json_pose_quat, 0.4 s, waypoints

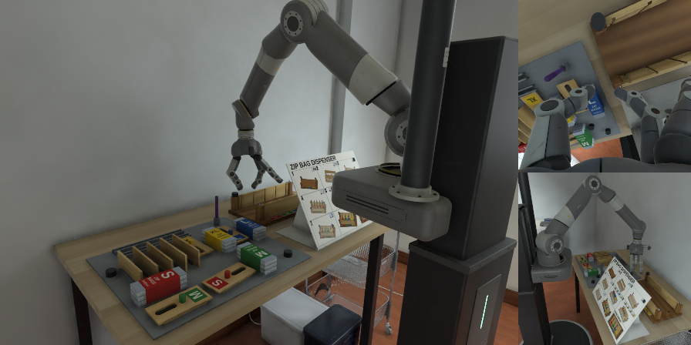R 607 133 161, 0 -3 -100, -23 -97 3, 33, tips 0 -29 176, 30 125 157, 0 27 178, -30 121 160. Base. Camera -404 749 493, 81 -54 -24, -55 -84 2
{"arm": {"position": [0.607, 0.133, 0.161], "rotation": [0.016, 0.993, -0.114, 0.003], "gripper": 0.033, "thumb": [0.000, -0.029, 0.176], "index": [0.030, 0.125, 0.157], "middle": [0.000, 0.027, 0.178], "ring": [-0.030, 0.121, 0.160]}, "base": [0.000, 0.000, 0.000]}

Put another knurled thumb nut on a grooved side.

{"arm": {"position": [0.543, 0.140, 0.160], "rotation": [0.014, 0.945, 0.326, 0.005], "gripper": 0.034, "thumb": [0.000, -0.030, 0.176], "ring": [-0.030, 0.126, 0.156]}}
